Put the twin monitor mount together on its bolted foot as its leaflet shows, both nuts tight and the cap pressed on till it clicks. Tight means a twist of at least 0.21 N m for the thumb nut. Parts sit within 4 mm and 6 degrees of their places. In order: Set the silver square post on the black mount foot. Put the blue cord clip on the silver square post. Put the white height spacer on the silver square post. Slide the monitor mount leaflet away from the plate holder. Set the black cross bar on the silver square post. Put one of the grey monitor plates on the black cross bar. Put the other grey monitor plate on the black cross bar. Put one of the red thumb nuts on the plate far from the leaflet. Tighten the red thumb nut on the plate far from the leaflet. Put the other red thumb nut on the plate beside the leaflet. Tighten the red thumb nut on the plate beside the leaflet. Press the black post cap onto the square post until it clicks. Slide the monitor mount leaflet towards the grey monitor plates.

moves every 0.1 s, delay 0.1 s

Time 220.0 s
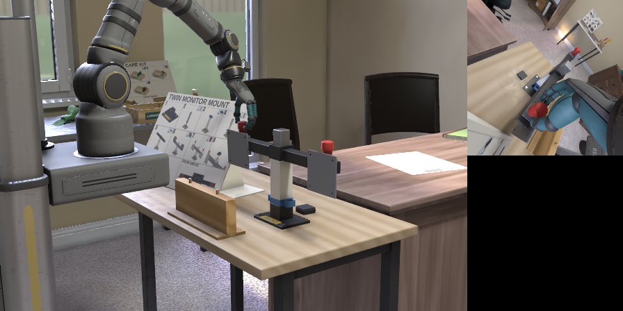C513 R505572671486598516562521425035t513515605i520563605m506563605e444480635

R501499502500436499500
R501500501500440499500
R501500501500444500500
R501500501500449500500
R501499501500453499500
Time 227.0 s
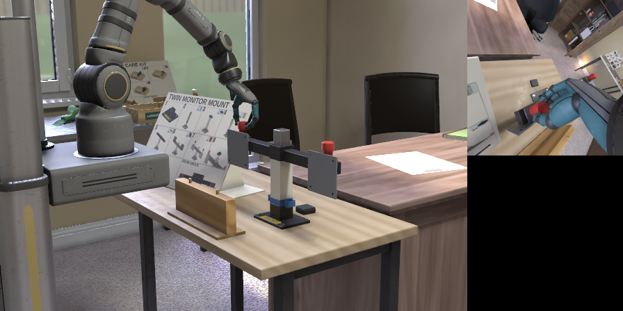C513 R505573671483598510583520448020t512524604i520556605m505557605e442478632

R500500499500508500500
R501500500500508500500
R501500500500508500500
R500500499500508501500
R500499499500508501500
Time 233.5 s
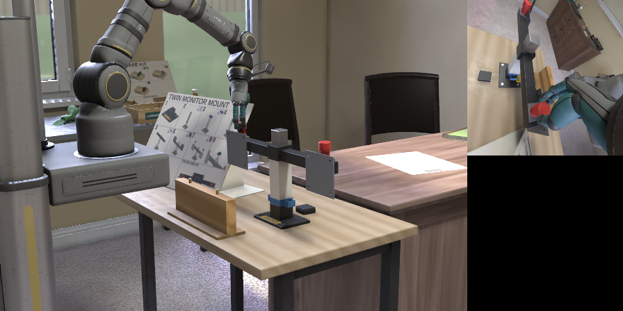C513 R505573670506598519472520406018t505525603i520554605m504558605e451487644

R500500500501513500500t516532485i497486495m500481492
R499499500500510500500t517530486i497487495m500482492
R500499500500509500500
R500500500500509501500t518529487i496488495
R500500500501509500500t519528488m498483493
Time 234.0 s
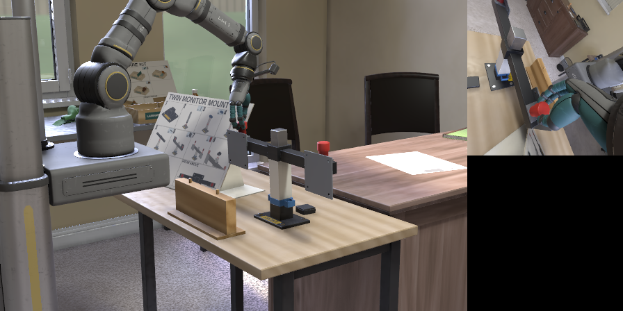C513 R505573670510598517452520414018t505525603i522553605m507557605e453488645

R499499500501509500500
R499499499500509500500t520528488i496488496
R500500500500498500500t520528487
hold
hold
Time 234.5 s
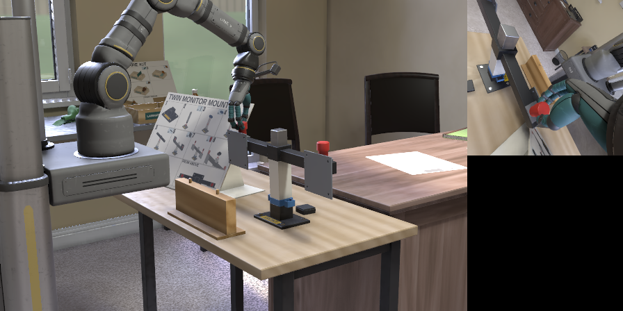C513 R505573670512598516445520419018t506525603i521554605m506557605e454489645

hold
hold
R500499499500499501500t512518494i498492497m499490496
R500498499500497501500t502503500i500499500m500498500
R500498499500495500500t500499500i500501500m500501500
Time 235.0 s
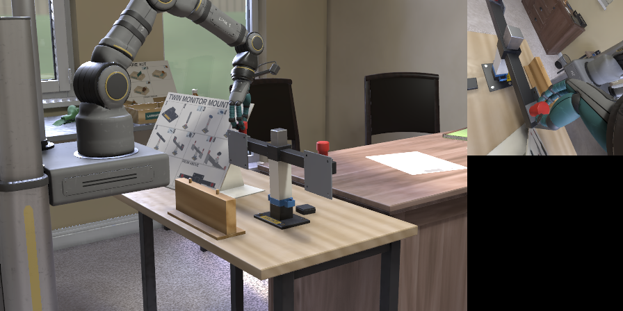C513 R505573670511598517450520416019t508524604i521555605m506557605e453489645

R500499499501494500500t500499500i500502500m500502500
R500500500501493500500t500499500i499502500m500502500
R501501500500493500500t500498500i500503500m500502500
R501500500500495500500t502492500i499508500m500507500
Rt504491500i499509500m500507500
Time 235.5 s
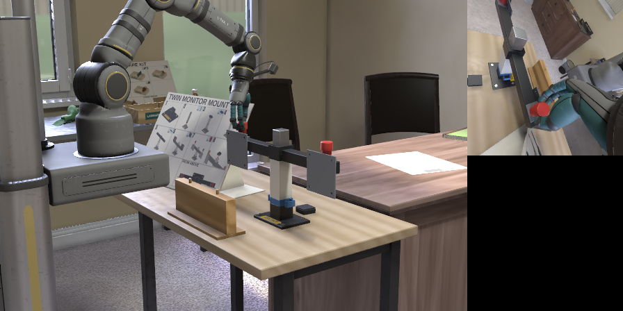C513 R505573671509598518459520411026t507521604i521558605m506561605e452488644

Rt504494500i499505500m500504500
Rt503499500i499501500m500499500
Rt502501500
R500498499t501500500i500501500m500499500
R500488499t501499500i500501500
R500478499
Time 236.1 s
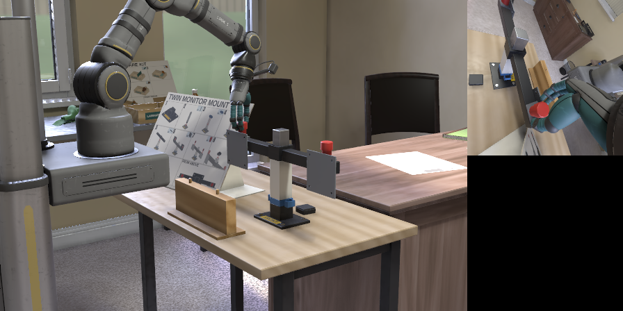C513 R505572670509598519460520411037t512515604i520565605m506564605e452488644

R501473499
R501477499
R501485500
hold
hold
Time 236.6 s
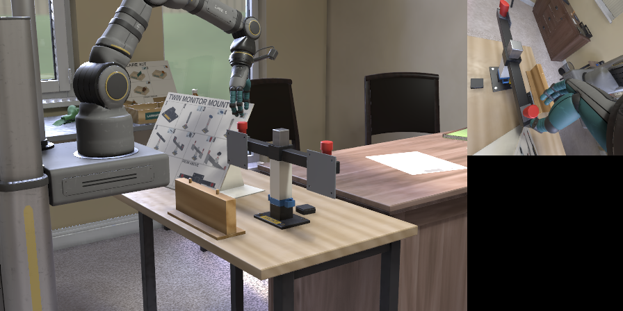C513 R505563670509598519460521411038t512514604i520565605m506565605e450485642

hold
R506498498494495499500t500497500i500503500m500503500
R513497497489489497500t500493500i500506500m500507500
R529503494484484497500i500506500
R542512491482481497500
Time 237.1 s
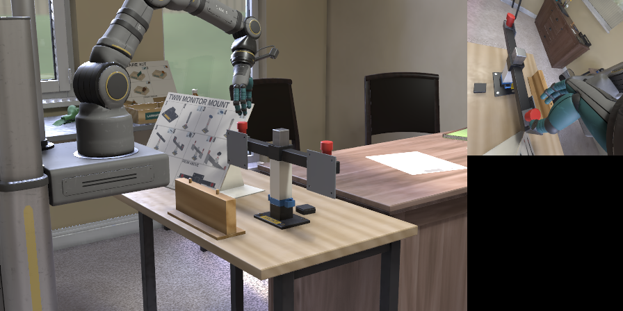C513 R508562670509599511468513406046t512510604i520569605m506569605e451487644

R551523489483481498500
R551530489485481500500
R548536488488481501500
R544540486490481502500
R539544483493480503500
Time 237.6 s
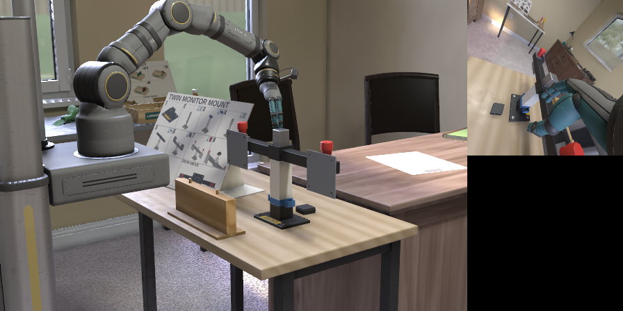C513 R530574664509599490498490401052t512507604i520571605m506571605e462502653

R534548480495480504500
R527550477498480505500
R522551475501479506500
R515549477505480506500
R509546482508481506500
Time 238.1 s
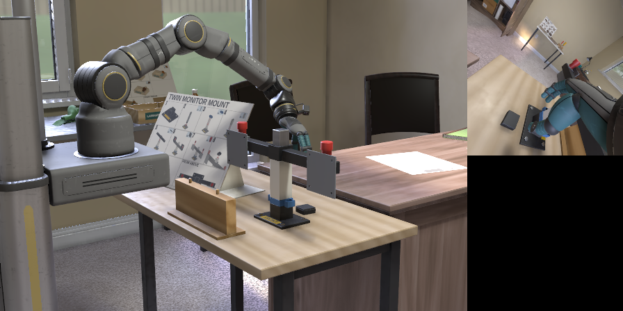C513 R543597655505599487530486406052t512507604i520571605m506571605e470513654

R505537488509485505500
R502528493509489503500
R501516497e505498491
R500507499503498501500e503498493
hold
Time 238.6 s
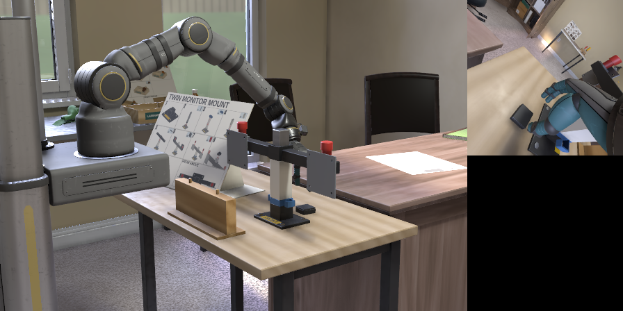C513 R545611651500600498547498412052t512507604i520571605m506571605e474514650

R500499500501500500500
hold
hold
R501512499
R501524500
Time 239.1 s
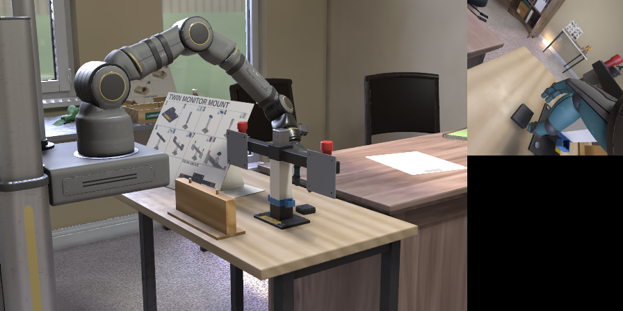C513 R545611651500600500547500412052t512507604i520571605m506571605e474514649

R501532500
R501531500
R501527500
R501521500
R500512500
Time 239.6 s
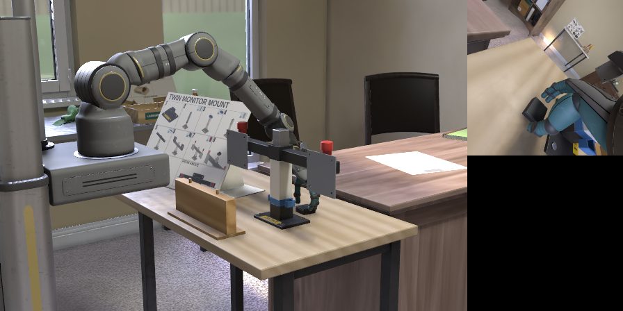C513 R545624651500600499547499412052t512507604i520571605m506571605e477523651

R500505499
hold
R500500499500499500500
hold
hold
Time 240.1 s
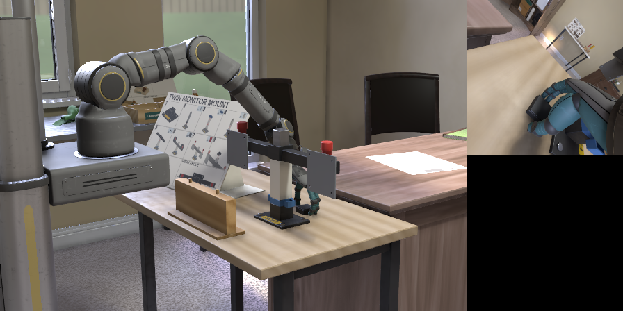C513 R545626651500600499548499412052t512507604i520571605m506571605e477526652

Rt500504500i500497500m500497500
Rt500507500i500495500m500495500
Ri500495500
Rt500505500i500495500m500495500
Rt500504500i500495500m500495500
Rt500504500i500495500m500495500
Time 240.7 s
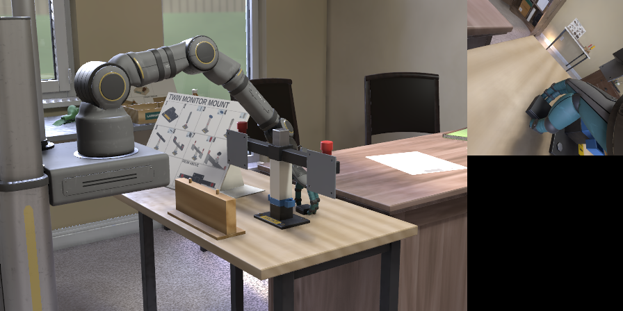C513 R545626651500600499548499412041t512513604i520566605m506566605e477526652

Rt500504500i500495500m500495500
Rt500499500i500500501m500499500
Rt501515497i499494499m499493498
Rt503530491i498486497m499486495
R500498500t505540484i498480494m499481492
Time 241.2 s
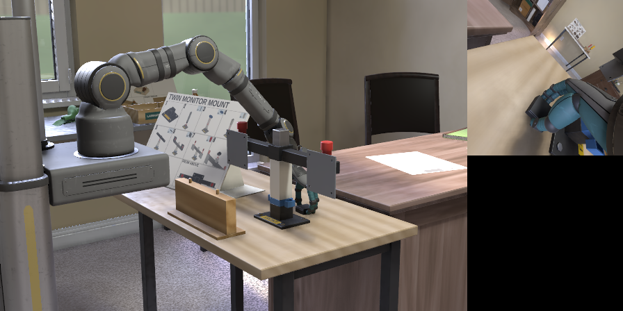C513 R545626651500600499548499412034t512516604i520562606m505562605e477526652

R500488500
R500477500t504539483i498478493m499479492
R503464499499501502500
R505455497498502505500
R508448496497502506500
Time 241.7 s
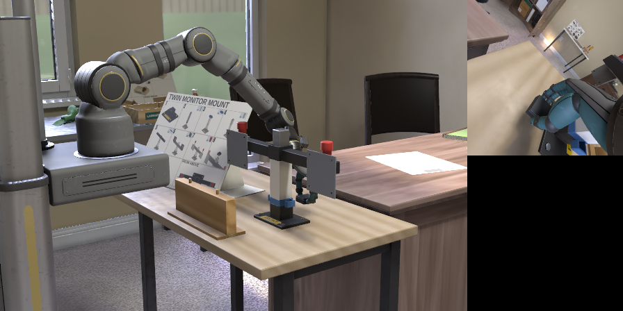C513 R546617651499600499548499412031t512517604i520562605m505562605e476521651

R508444495497501506500
R508442494497501505500
R506440494497500504500
R503441494497500503500
R499441494497500503500
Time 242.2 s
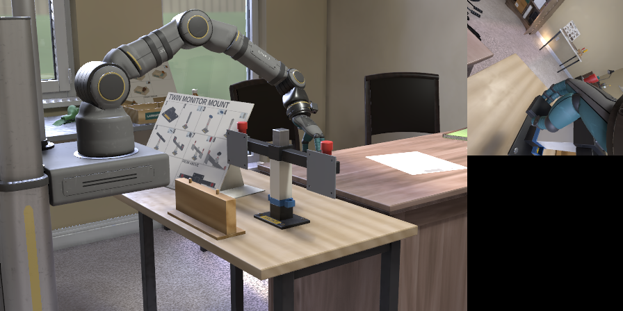C513 R549591648491599495546499411031t512517604i520562605m505561605e474510646

R493442494497500503500e487474489
R485444493497499502500e482470488
R474451490496498501500e474464487
R465460487495497500500
R461474483495496499500
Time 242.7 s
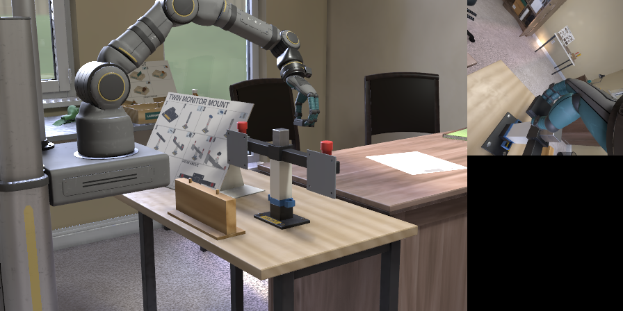C513 R542566645489599489548496412031t512517604i520562605m505561605e466496641

R463487480494495498500
R471500482494494497500
R482508487495494496500
R492509493497496497500
R497505497
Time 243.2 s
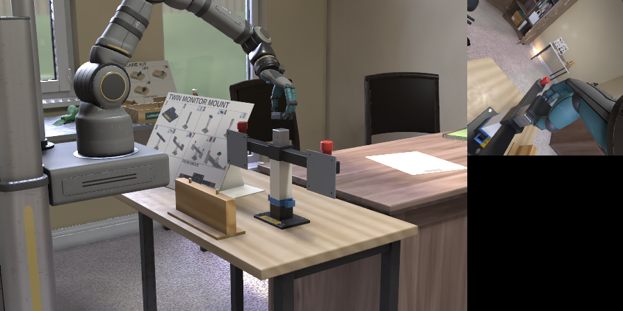C513 R529563637495598481555487418031t512517604i520561605m505561605e452484635

R499502499499500500500
R500500500
hold
R501500500
R502503500500501501500
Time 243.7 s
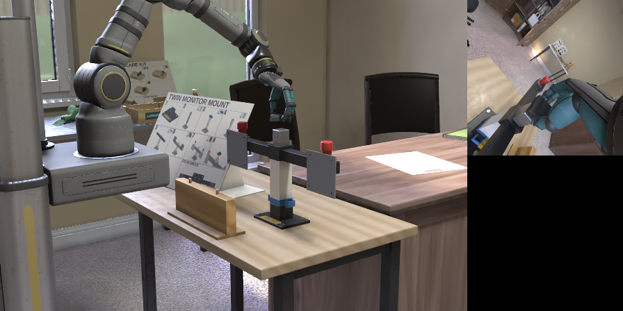C513 R528563637496598479555485418031t512517604i520561605m505561605e452483635

R502505500
R502507500500501501500
R501506500
R501506500
R501506499
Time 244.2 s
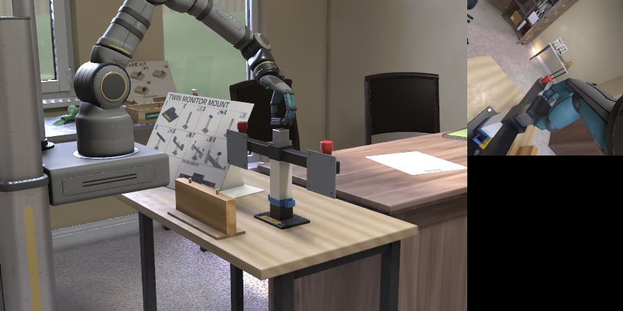C513 R529566637494598479554486417031t512517604i520561605m505561605e453484636

R500504497
R499502494
R499501493501500500500
R499501493503500500500
R499501494507500499500
